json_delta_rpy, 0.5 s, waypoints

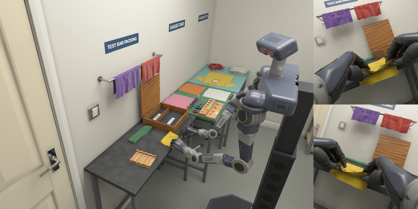R 536 -36 822, 64 46 -62, 69 1 72, 0, tips 15 41 124, 22 54 126, 4 53 124, -13 53 122, -27 54 109. L 536 59 823, 65 -44 -62, -69 0 -72, 0, tips 14 -40 125, 21 -54 126, 5 -53 125, -12 -53 122, -28 -55 109. Base. Camera 14 1210 1831, 45 -75 -48, -86 -52 1

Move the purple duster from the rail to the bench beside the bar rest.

{"right": {"position": {"x": 0.4, "y": -0.1, "z": 0.2}, "rotation": {"roll": 0.0, "pitch": 0.7, "yaw": 0.0}, "grip": 0.09, "thumb": {"thumb_x": 0.2, "thumb_y": -7.0, "thumb_z": 0.3}, "index": {"index_x": -0.8, "index_y": 4.6, "index_z": -0.7}, "middle": {"middle_x": 0.1, "middle_y": 7.1, "middle_z": 1.3}, "ring": {"ring_x": 0.0, "ring_y": 7.2, "ring_z": 0.2}, "little": {"little_x": -0.1, "little_y": 7.9, "little_z": -0.1}}, "left": {"position": {"x": -0.1, "y": 0.1, "z": 0.1}, "grip": 0.09, "thumb": {"thumb_x": 0.9, "thumb_y": 6.5, "thumb_z": -0.5}, "index": {"index_x": -0.4, "index_y": -4.9, "index_z": -1.2}, "middle": {"middle_x": -0.8, "middle_y": -6.3, "middle_z": -0.2}, "ring": {"ring_x": -0.1, "ring_y": -7.3, "ring_z": 0.2}, "little": {"little_x": 0.2, "little_y": -7.0, "little_z": 0.0}}, "base": {"forward": 0.0, "left": -0.4, "turn_left": 0.0}}
